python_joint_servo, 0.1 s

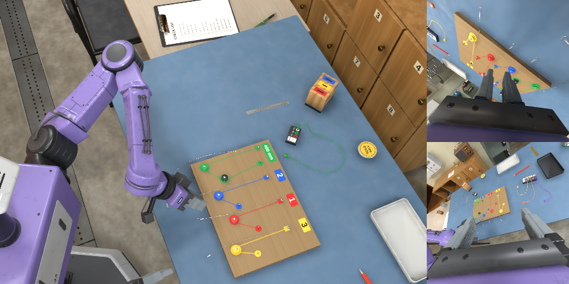R joints 157 63 71 120 99 72 27, 430 -125 1242, 61 52 -60, 40 -85 -34, 94. L joints 117 62 74 142 35 99 -83, 446 183 969, 62 7 -78, -58 71 -40, 22. Torso joints 671. Camera 497 -283 2142, -2 49 -87, 100 8 2
right.servo_j([2.748, 1.094, 1.243, 2.093, 1.730, 1.254, 0.476])
right.gripper.move(0.094)
left.servo_j([2.037, 1.085, 1.295, 2.479, 0.604, 1.730, -1.445])
left.gripper.move(0.022)
torso.move(0.671)

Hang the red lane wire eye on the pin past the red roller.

left.servo_j([2.029, 0.968, 1.149, 2.460, 0.510, 1.700, -1.678])
